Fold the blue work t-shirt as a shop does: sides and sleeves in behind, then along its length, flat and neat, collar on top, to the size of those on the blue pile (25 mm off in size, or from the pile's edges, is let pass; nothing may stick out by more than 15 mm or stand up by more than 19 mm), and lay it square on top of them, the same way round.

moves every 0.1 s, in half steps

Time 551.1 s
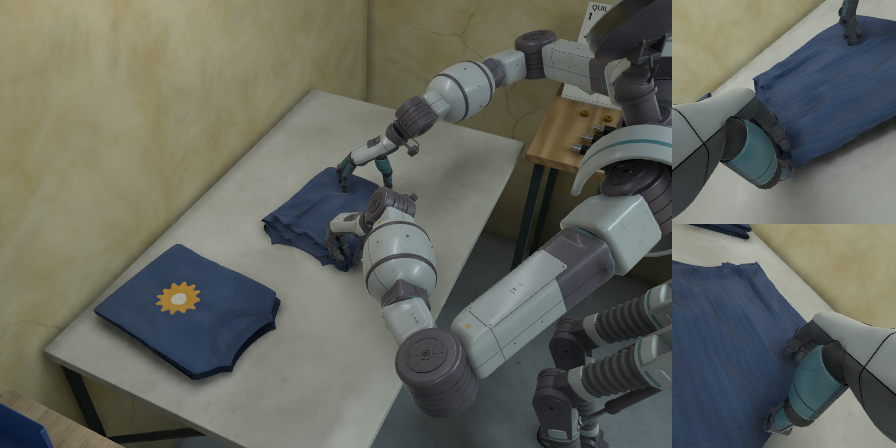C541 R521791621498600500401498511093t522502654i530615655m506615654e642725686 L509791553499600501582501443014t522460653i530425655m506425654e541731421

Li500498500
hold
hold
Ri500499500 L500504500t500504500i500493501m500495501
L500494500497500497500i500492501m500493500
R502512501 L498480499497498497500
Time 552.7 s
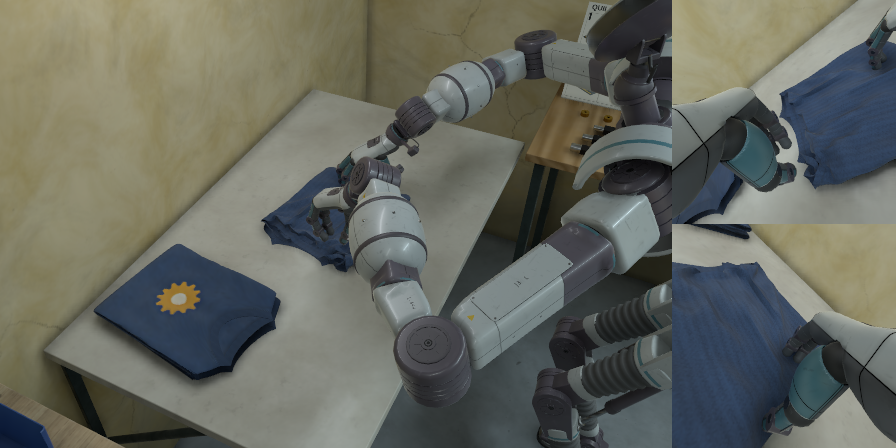C541 R521791621498600500401498511093t522501654i530615654m506615654e642725686 L499768548501600499583499444023t521463653i530420655m506420654e538721419

L457474480
L468482486
L475488489
L487494497
hold
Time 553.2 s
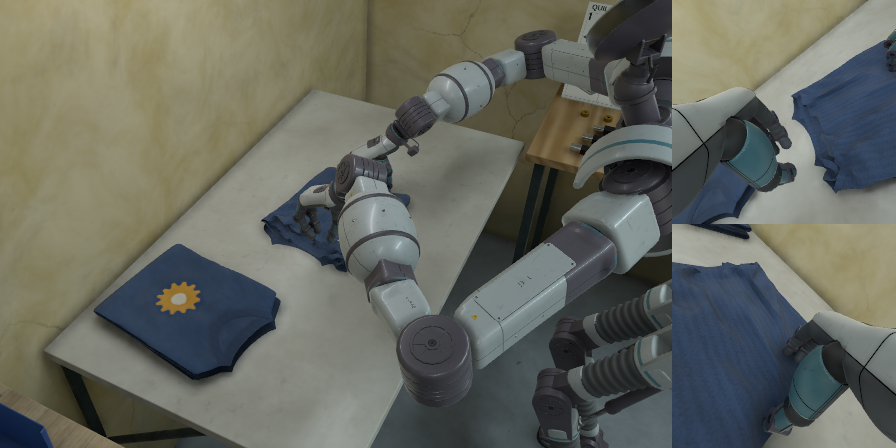C541 R521791621498600500401498511093t522501654i530615654m506615654e642725686 L493764545501600499583499444023t521463653i530420655m506420654e539718417

hold
hold
R502508501e500508494 L498496499
R502494501e507522488 L497484500e506506502
R500476503500500497500e513526482 L497466500500500503500e509508508
R499456502e514520478 L500452503e512504510
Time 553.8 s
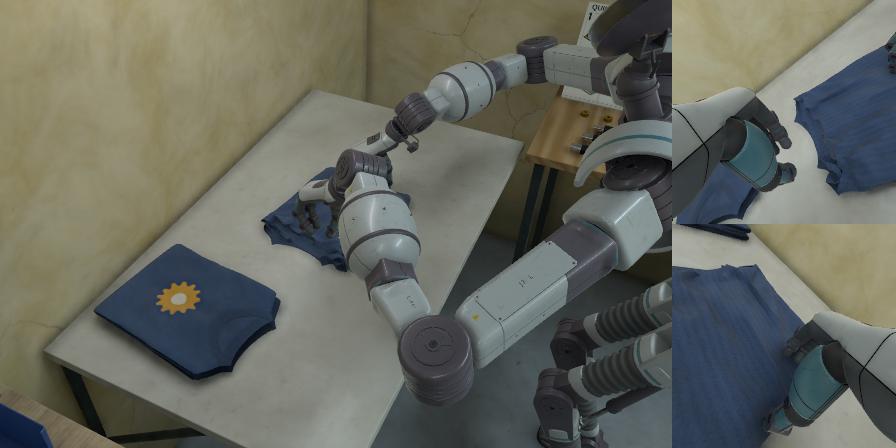C541 R521787621499600500401499511092t522501654i530615655m506614654e644728685 L492759545500600499583500444023t521463653i530420655m506420654e540719418

R499440502e512506476 L500438500e511490512
R498438499502500501500t500497499i500503500m500504500e511494475 L500438500e511482512
R500444500e511484478 L500446500500500500500e512476510
R499450502t500497500m500504500e510476479 L500450500e512470507
R499452502e510474479 L500452500e513468506
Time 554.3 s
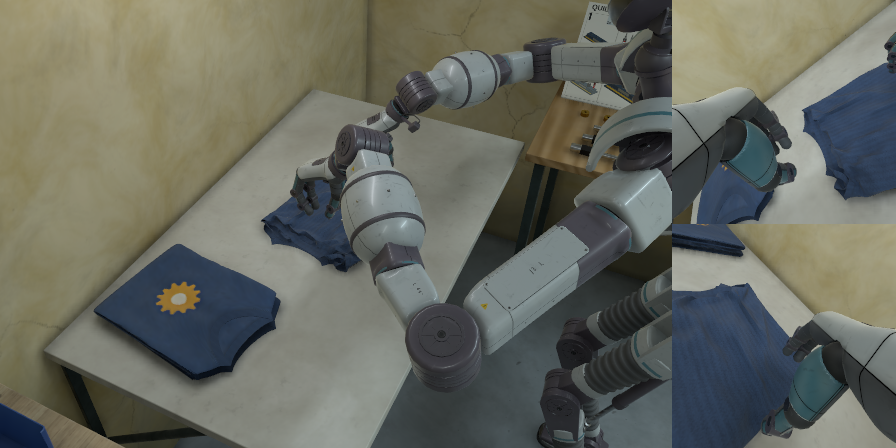C541 R521772622498600500401498510099t521498653i530617655m506617654e647726679 L492744545500600500583500444023t521463653i530420655m506420654e543714420

R498454499e508472478 L500454500500500503500e515468507
R500454500502500501500e511470478 L498454499e516466506
R500454500e512470476 L500456500e516466509
R500458500e512472473 L502458501e518468510
R500460500e513474469 L502460501e519470511
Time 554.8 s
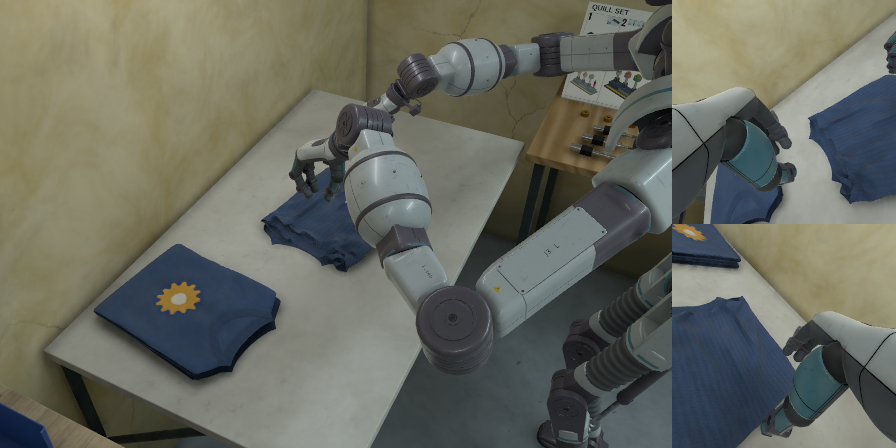C541 R521760622498600501401498510099t522498654i530617655m506618654e649718674 L492732545498600500583501444023t521463653i530420655m506420654e546706422

R503470500e515480466 L501468498498500499500e524474512
R504482498498502499500e518484460 L501480498e528480513
R505500497498500496500e517500462 L501500498498500496500e528496513
R507514498e512516471 L501514498e518512510
R505520497500500497500 L503520500
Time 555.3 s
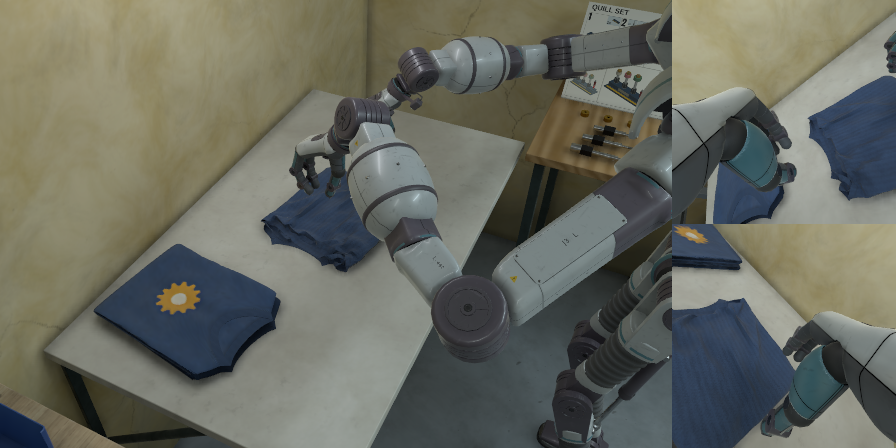C541 R522759621500600499401500510099t522498654i530617655m506618654e653716665 L493731545501600499583498444023t521463653i530420655m506420654e552702425

hold
hold
hold
R500498503500496500500i500499500m500499500 L504500501500498500500t500502500i500499500m500499500
R495496506500492500500t500503500i500495500m500495500 L505498504t500505500i500495500m500495500
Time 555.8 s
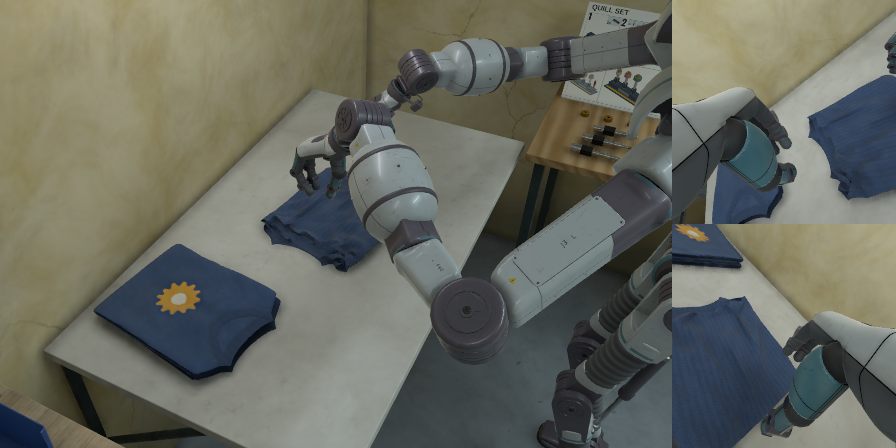C541 R522759621500600500400500509099t522498654i530617655m506617654e653718665 L493731545501600499583499445024t521464653i530420655m506420654e552704425

R491496511500486500500t500507500i500492500m500492500 L508500509500496500500t500508500i500492500m500492500
R491500514500482500500t500510500i500490500m500490500 L511504512500494500500t500510500i500490500m500490500
R489500519500476500500t500510500i500489500m500489500 L516504516500492500500t500509500i500491500m500491500
R488502521500472500500t500510500i500489500m500489500 L519502518500492500500
R485504521499470502500t500510500i500489500m500489500 L520504520500492500500
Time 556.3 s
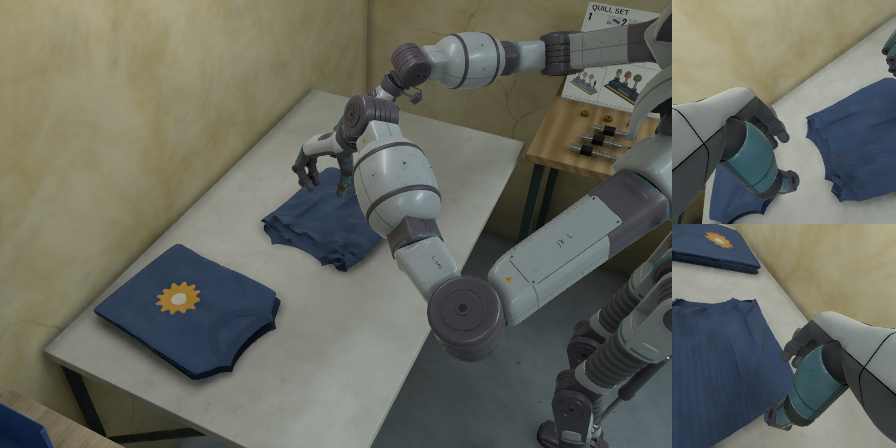C541 R519759625500600500401500490069t522512654i530601655m506602654e652714666 L497732549501600499586499449048t521476653i530407655m506407654e552706428

R486506520499470502500t500509500i500495500m500490500 L520508520500492500500
R485504518500470500500t500509500i500495500m500495500 L519508518500492500500
R485506518500470500500t500498500i500499500m501500500 L519506518500492500500
R485508518500470500500t500502500i500494500m500498500 L519506518502492501500
R486508520500472500500t500500499i500499500m500499500 L520508520499492502500
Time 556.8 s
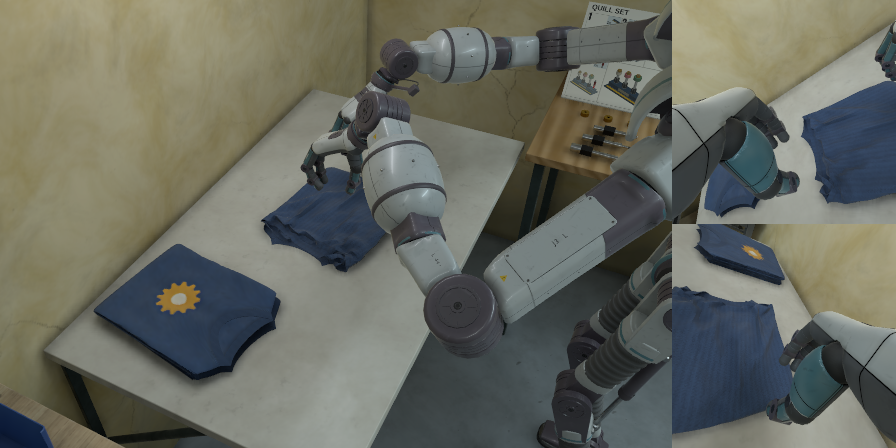C541 R516761630500600500406500467057t522517654i530595655m506595654e649711667 L501733553501600500589499455049t521476653i530407655m506407654e552709432

R486508517500472500500t500505499i500498500m500498500 L519508521499492502500
R486510517500470500500i500498500m500499500 L519508521500490500500
R484512516500470500500t500510499i500493499m500497499 L519510521500492500500
R484510516500470500500t500502500i500501500m500499500 L519510521500492500500
R486512514500470500500i500502500 L519510521500492500500
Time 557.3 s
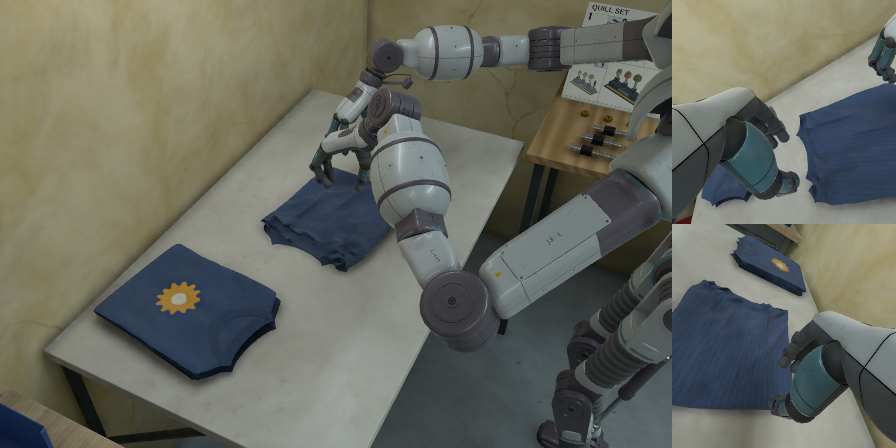C541 R512764634500600500419500442045t522526653i530591654m506592654e643710664 L506736558500600500593500462049t521476653i530407655m506407654e551713438

R486516514500470500500m500501501 L520510522500492500500
R486520514500472500500 L520512522500492500500
R484520516500472500500 L519512521500492500500
R483522514502470501500 L520512522500492500500
R484522513502470501500 L520512522500492500500e498508524
